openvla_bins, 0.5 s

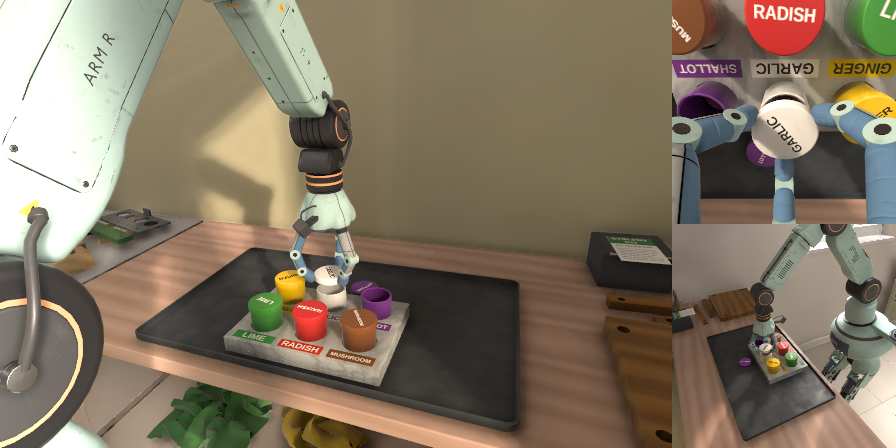R -9 83 727, 6 93 35, -61 -25 75, 49, tips 0 -32 146, 29 17 146, -28 17 146. Base. Camera 1267, -5 -94 -35

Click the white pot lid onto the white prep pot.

129 145 134 128 128 128 61 128 128 128 128 128 128 128 128 128 128 128 128
